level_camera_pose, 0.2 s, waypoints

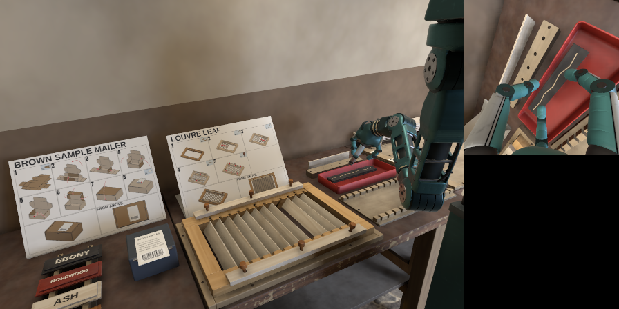R 469 478 1056, -18 88 45, 34 48 -81, 62, tips 0 -14 153, 45 26 153, -45 26 152. Base. Camera 1369, -3 38 92, 100 8 0
R617619514482588545534548419062t500500500i500500500m500500500 B500500500

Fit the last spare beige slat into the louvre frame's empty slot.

R613619525487594531536533413063i501500500
